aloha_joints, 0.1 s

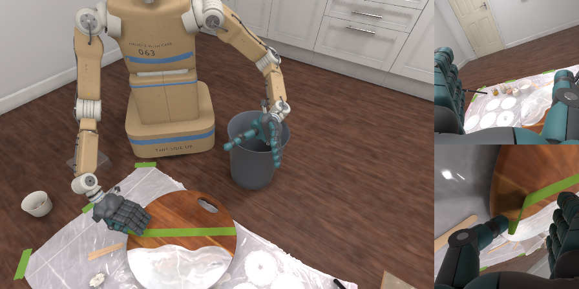R joints 45 20 52 56 -49 -96, 708 -212 83, 41 46 -79, 10 84 54, 73, tips 0 -10 179, 43 89 183, 14 89 183, -14 89 183, -43 89 183. L joints 15 52 98 -21 31 140, 672 309 466, 76 -64 5, -60 -73 -33, 156, tips 0 97 180, 43 -93 183, 14 -93 183, -14 -93 183, -43 -93 183. Torso joints 14. Camera 1235 98 1095, -69 11 -72, 15 99 0
[0.267, 0.915, 1.713, -0.369, 0.542, 2.446, 1.00, 0.000, 0.097, 0.180, 0.043, -0.093, 0.183, 0.014, -0.093, 0.183, -0.014, -0.093, 0.183, -0.043, -0.093, 0.183, 0.792, 0.356, 0.916, 0.981, -0.859, -1.676, 0.47, 0.000, -0.010, 0.179, 0.043, 0.089, 0.183, 0.014, 0.089, 0.183, -0.014, 0.089, 0.183, -0.043, 0.089, 0.183, 0.014]

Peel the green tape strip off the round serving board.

[0.267, 0.914, 1.714, -0.372, 0.541, 2.448, 1.00, 0.000, 0.097, 0.180, 0.043, -0.093, 0.183, 0.014, -0.093, 0.183, -0.014, -0.093, 0.183, -0.043, -0.093, 0.183, 0.790, 0.368, 0.913, 1.069, -0.873, -1.714, 0.47, 0.000, -0.011, 0.179, 0.043, 0.090, 0.184, 0.014, 0.090, 0.184, -0.014, 0.090, 0.184, -0.043, 0.090, 0.184, 0.014]
